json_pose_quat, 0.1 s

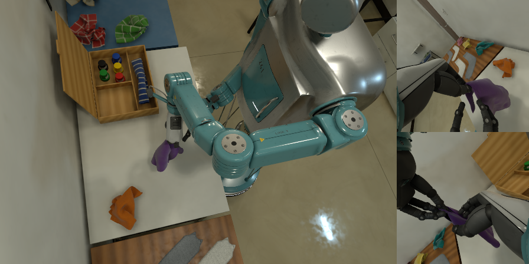R 403 70 322, 49 85 -19, 81 -53 -27, 33, tips 15 23 125, 21 71 126, 4 71 126. L 434 94 364, 0 0 -100, -17 -99 0, 0, tips 19 -41 125, 17 -51 126, 4 -43 123. Base. Camera 531 404 1275, -20 -33 -92, -96 23 12
{"right": {"position": [0.403, 0.070, 0.322], "rotation": [0.392, -0.715, -0.289, -0.501], "gripper": 0.033, "thumb": [0.015, 0.023, 0.125], "index": [0.021, 0.071, 0.126], "middle": [0.004, 0.071, 0.126]}, "left": {"position": [0.434, 0.094, 0.364], "rotation": [0.000, 0.996, -0.085, -0.002], "gripper": 0.000, "thumb": [0.019, -0.041, 0.125], "index": [0.017, -0.051, 0.126], "middle": [0.004, -0.043, 0.123]}, "base": [0.000, 0.000, 0.000]}

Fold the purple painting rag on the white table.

{"right": {"position": [0.405, 0.074, 0.321], "rotation": [0.392, -0.716, -0.289, -0.500], "gripper": 0.034}, "left": {"position": [0.434, 0.094, 0.363], "thumb": [0.018, -0.063, 0.116], "index": [0.020, -0.035, 0.119], "middle": [0.005, -0.041, 0.122]}}
